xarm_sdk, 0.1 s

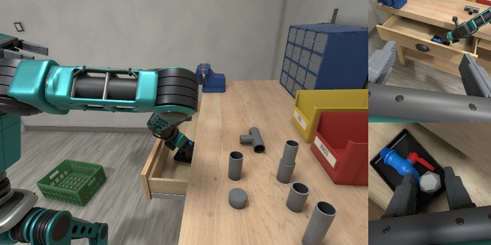R 366 -499 57, 40 -40 -82, -71 -71 0, 43. L 335 -10 452, 31 -88 -37, -95 -28 -12, 94. Camera -265 -601 536, 86 15 -48, 14 -99 -6
right.set_servo_cartesian([365.8, -498.7, 56.5, -180.0, -34.9, -45.0])
right.set_gripper_position(389)
left.set_servo_cartesian([334.8, -10.0, 451.6, -162.5, -67.1, -89.6])
left.set_gripper_position(850)

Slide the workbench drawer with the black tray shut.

right.set_servo_cartesian([366.1, -494.8, 70.0, -180.0, -34.9, -45.0])
